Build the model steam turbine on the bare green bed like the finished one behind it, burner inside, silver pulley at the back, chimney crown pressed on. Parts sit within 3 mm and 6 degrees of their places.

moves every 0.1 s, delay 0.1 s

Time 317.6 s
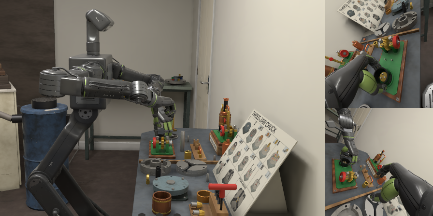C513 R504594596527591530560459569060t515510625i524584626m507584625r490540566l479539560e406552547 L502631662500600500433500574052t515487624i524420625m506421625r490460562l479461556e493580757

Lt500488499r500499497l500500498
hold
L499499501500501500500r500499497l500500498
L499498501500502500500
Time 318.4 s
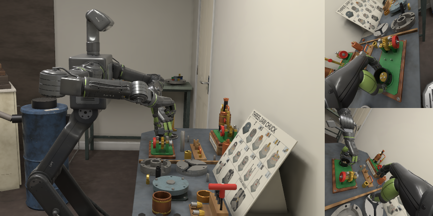C513 R504594596527591530560459569060t515510625i524584626m507584625r490540566l479539560e406552547 L502631662500600501435499576052t515488624i524421625m506421625r490458557l479460552e493580757

L499498501500502500500r499499499l500499499
L499499501500502500500
L499499501500502500500
L499499501500502500500
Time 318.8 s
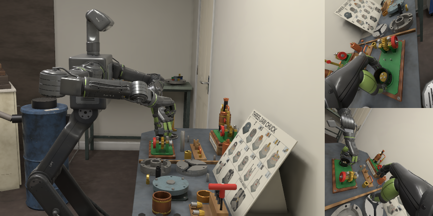C513 R504594596527591530560459569060t515510625i524584626m507584625r490540566l479539560e406552547 L502631662499600501438499578052t515488624i524421625m506421625r490457556l478458551e493579758

hold
L499499501499502500500
hold
L499499501500502501500
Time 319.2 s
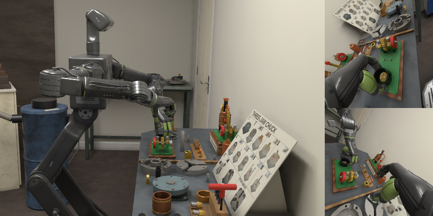C513 R504594596527591530560459569060t515510625i524584626m507584625r490540566l479539560e406552547 L502631662499600500440499580052t515488624i524421625m506421625r490457556l478458551e493579758

L499498501500502501500
L499498501500502500500
L499499501500502500500
L499499501500502500500
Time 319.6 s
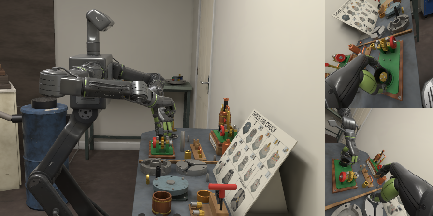C513 R504594596527591530560459569060t515510625i524584626m507584625r490540566l479539560e406552547 L502631662499600501442499582052t515488624i524421625m506421625r490457556l478458551e493579759

L499499501500502500500
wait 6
Lt501494500i499503500m500503499
Lt501500500i500501500m500501500
Lt500502500i500498500m500498500
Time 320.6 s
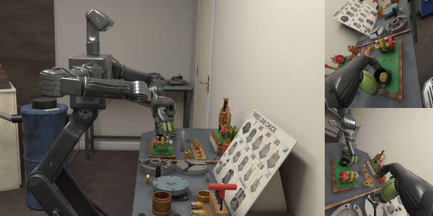C513 R504594596527591530560459569060t515510625i524584626m507584625r490540566l479539560e406552547 L502631662498600501444499583053t515488624i524421625m506421625r490457556l478458551e493578759

L499498500t500504500i500496500m500496500
L499493501t500507500i500492500m500491500r500501502l500501501
L499486501r501503503l501503503e503489499
L499484501t500503500m500495500r500502506l501502505
L499486500m500499500r500501504
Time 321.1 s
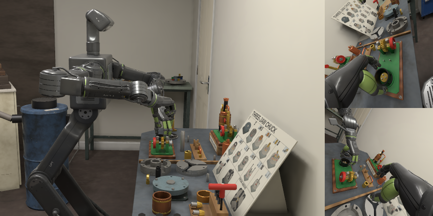C513 R504594596527591530560459569060t515510625i524584626m507584625r490540566l479539560e406552547 L502628662498600501444499583066t515495624i524414625m506413625r490459557l478460552e494576759

L499489501t500499500r500500503l500500502
L499492501r500500502l500499503
L499496501t500499500r500500502
Lr500500502
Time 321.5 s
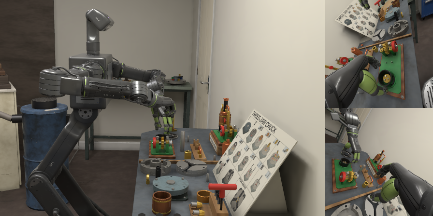C513 R504594596527591530560459569060t515510625i524584626m507584625r490540566l479539560e406552547 L502624662498600501444499583068t515495624i524412625m506412625r490460562l478461556e494573759

Lr500500502l500500501
Lr500500502
Lr500500502l500501501
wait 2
R500488502t500499500i500501500m500501500 L499487503l501500501
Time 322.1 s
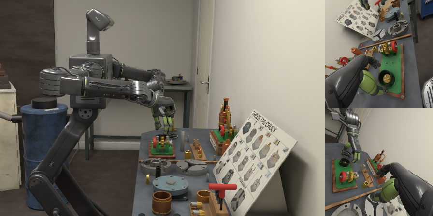C513 R504594596527591530560459569060t515510625i524584626m507584625r490540566l479539560e406552547 L502623662498600501444499583067t515494624i524412625m506412625r490460566l478461559e494573758

R504480503500502501500 L499475508499500499500
R519486508499509504500 L499473524497499498500
R534498514498515507500 L499479542496498498500
R543507518497519507500 L500484554495498497500e473490557
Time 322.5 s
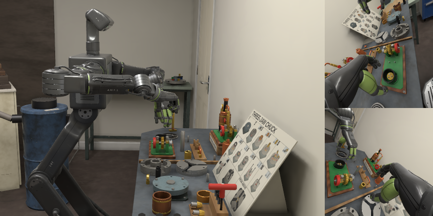C513 R510589598526593527567463564061t515509625i524585626m507585625r490540566l479539560e409551546 L501615668500600498443502582067t515494624i524412625m506412625r490460566l479461560e493570764

R546512518497520507500 L500487557495498496500
R547514517497521507500 L501488557495498496500
R547514516497522507500 L501488556495498496500
R548514515497522507500 L501489556495497496500
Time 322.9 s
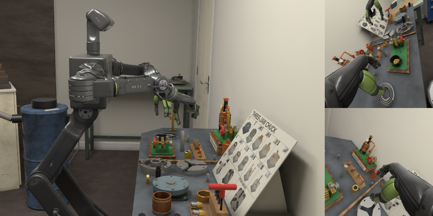C513 R529595606521596517586473543061t515509625i524585626m507585625r490540566l479539560e431556546 L502609692506599490441511580067t515494624i524412625m506412625r490460566l479461560e478566789

R547514516497521507500e562516518 L502489556495497496500
R547515516497521507500e563513525 L501489557495498496500
R547514516497521507500e560512530 L500488558495498496500
R547515516497521507500e558511536 L498488557495497496500
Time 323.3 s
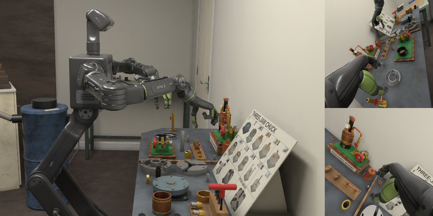C513 R549602612514599509598485515061t515509625i524585626m507585625r490540566l479539560e456564553 L502605715513598483439521577067t515494624i524412625m506412625r490460566l479461560e450561808

R547515515496521507500e555507541 L497488557495497496500
R544514513497519507500 L497489557495498496500
R538513512497517506500 L497488556495498495500
R528514509497513504500 L498489553495498496500e455495499
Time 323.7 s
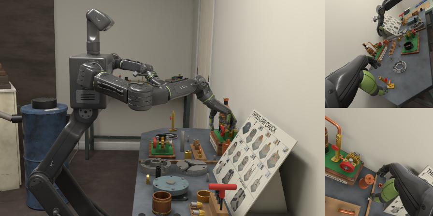C513 R568608619504600503599496487061t515509625i524585626m507585625r490540566l479539560e479567570 L501600739520595476438531572067t515494624i524412625m506412625r490460566l479461560e421555814

R518515505498509503500 L498490548496498496500e467500496
R509514501 L498491539497499497500e477503497
R502511499 L498493531498499498500
R499506498 L499494521498500498500
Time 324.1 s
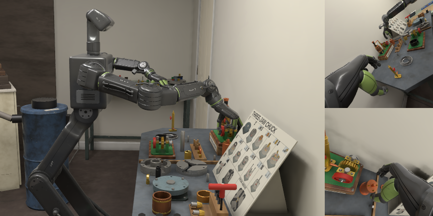C513 R575614622500600501597500476061t515509625i524585626m507585625r490540566l479539560e488569582 L500596759526592471438539568067t515494624i524412625m506412625r490460566l479461560e405554812

L499496512
L499498505
L499499501500499500500
L499499499
